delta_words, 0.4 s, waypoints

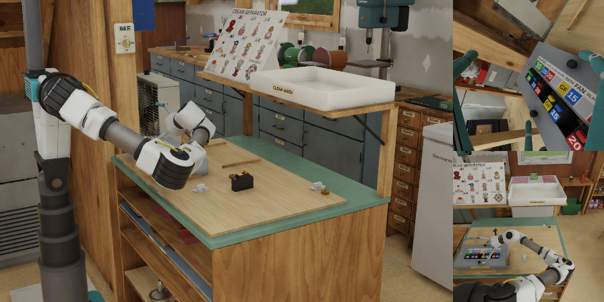R -254 549 2000, -43 43 79, 21 90 -38, 175, tips 0 -113 189, 98 56 189, -98 56 189. Base. Camera 1558, 0 30 95, 100 1 0

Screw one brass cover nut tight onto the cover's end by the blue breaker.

R up 31 near 1 tipaway 0t500501501i501500499m500500500 B500500500
